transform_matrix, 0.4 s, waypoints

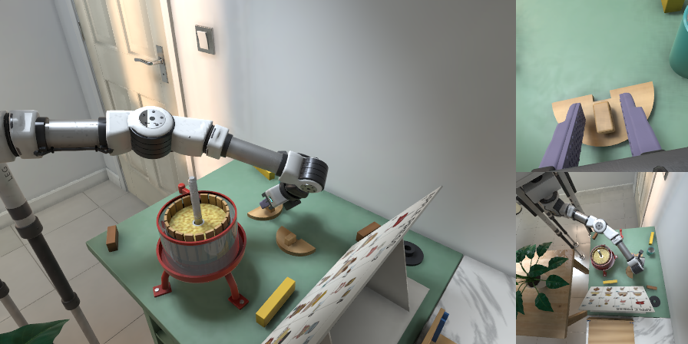R 772 340 43, -51 43 -74, 64 77 0, 35. Base. Camera 911 -407 646, -19 81 -55, 98 21 -2
matrix: -0.570 0.642 -0.513 0.772 0.473 0.767 0.434 0.340 0.671 0.005 -0.741 0.043; gripper: 0.035
base: 0.000 0.000 0.000

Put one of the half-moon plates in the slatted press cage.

matrix: -0.574 0.642 -0.508 0.770 0.476 0.767 0.431 0.341 0.666 0.005 -0.746 0.032
